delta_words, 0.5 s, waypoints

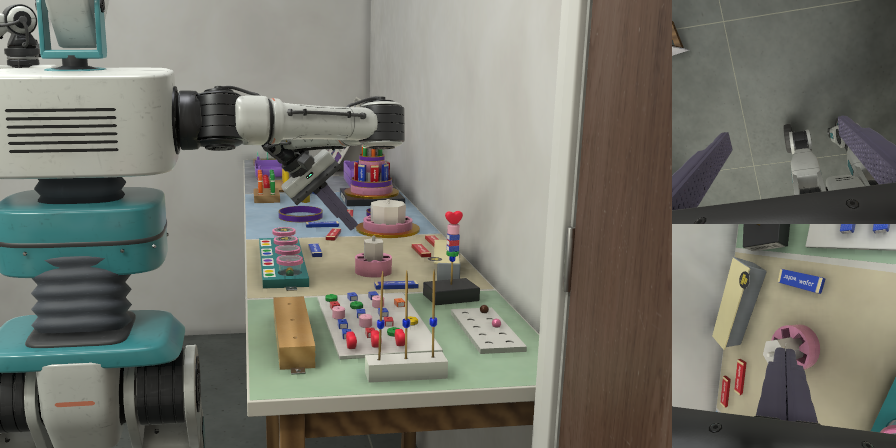R 33 430 1723, 62 77 13, -76 64 -16, 0. L -656 245 1682, 0 100 0, 99 0 12, 128. Base. Camera 556, 0 24 97, 100 0 0

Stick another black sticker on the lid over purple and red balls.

R left 108 down 10 away 45 tipnear 2 ccw 5 tipleft 8 L right 0 B500500500
